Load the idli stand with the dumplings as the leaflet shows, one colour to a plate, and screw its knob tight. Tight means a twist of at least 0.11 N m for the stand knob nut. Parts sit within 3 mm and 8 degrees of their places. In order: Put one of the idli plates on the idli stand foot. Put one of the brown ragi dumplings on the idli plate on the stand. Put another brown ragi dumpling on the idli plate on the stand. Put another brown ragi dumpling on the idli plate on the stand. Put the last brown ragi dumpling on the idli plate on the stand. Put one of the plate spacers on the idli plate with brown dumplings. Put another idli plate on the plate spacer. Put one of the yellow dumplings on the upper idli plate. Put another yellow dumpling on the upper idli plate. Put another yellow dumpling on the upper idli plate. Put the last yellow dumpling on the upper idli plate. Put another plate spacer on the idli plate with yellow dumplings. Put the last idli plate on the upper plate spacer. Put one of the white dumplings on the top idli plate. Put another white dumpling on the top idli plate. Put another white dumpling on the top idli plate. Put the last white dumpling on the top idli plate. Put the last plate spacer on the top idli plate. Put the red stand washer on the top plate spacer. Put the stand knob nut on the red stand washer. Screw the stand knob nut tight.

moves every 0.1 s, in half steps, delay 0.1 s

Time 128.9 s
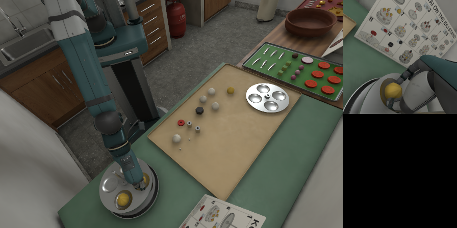C552 R452648295492600496541500409023t515520624i515573625m506544568e422533381

R500490500i500501500m500500506
R500472500
R505452503500500500500
R513438506
R533446516501496498500
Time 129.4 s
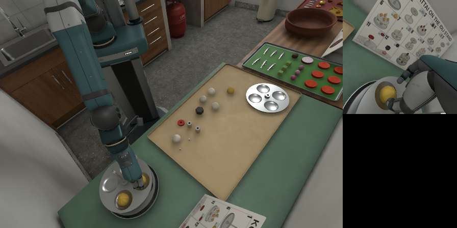C552 R453639296492600496542500409024t515520624i515574625m506544574e421528385

R565470529502492497500
R589494541502488497500t500499501
R598510548501488496500
R599516554502488494500
R599520558503488495500
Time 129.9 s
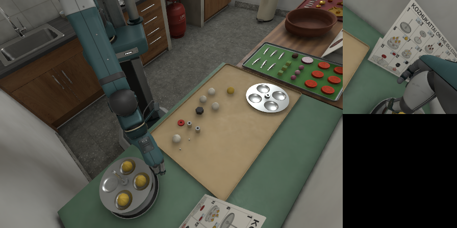C552 R475637306496600497550499413025t515519625i515574625m506544574e430526390

R598520562503488495500
R596518566502488494500
R592518571502486494500
R590518574503486495500
R587518577503488495500
